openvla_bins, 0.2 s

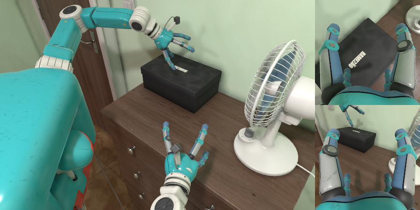R 80 98 623, 25 -61 75, 78 58 22, 126, tips 0 -73 123, 72 0 123, 0 72 123, -72 0 123. L 97 -216 930, 76 48 45, 48 6 -88, 126, tips 0 73 123, 73 0 123, 0 -73 123, -73 0 123. Camera 673, -6 -75 -65

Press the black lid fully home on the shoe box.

128 128 128 128 128 128 255 128 128 128 128 128 128 128 128 128 128 128 128 114 129 111 128 127 127 255 128 128 128 128 128 128 128 128 128 128 128 128
